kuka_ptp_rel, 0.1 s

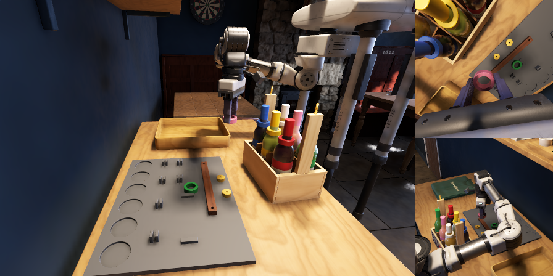R joints 17 101 -78 99 102 -100 -60, 658 277 221, 0 -1 -100, 59 81 0, 44. Torso joints 684. Base. Camera 843 896 427, -16 -90 -40, -99 17 2

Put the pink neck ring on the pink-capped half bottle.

PTP_REL {A1 -0.21, A2 1.82, A3 1.49, A4 1.39, A5 2.32, A6 -0.58, A7 3.09}
GRIP(36.1)
